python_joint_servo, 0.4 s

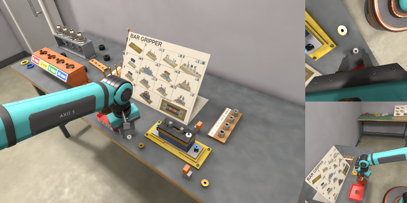R joints 17 -11 122 0 69 -69, 503 -130 34, 0 0 -100, -79 61 0, 32. Camera 90 -457 666, 66 32 -68, 37 -93 -9
arm.servo_j([0.288, -0.192, 2.128, 0.004, 1.205, -1.205])
arm.gripper.move(0.032)

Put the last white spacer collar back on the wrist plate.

arm.servo_j([0.288, -0.184, 2.145, 0.004, 1.179, -1.206])
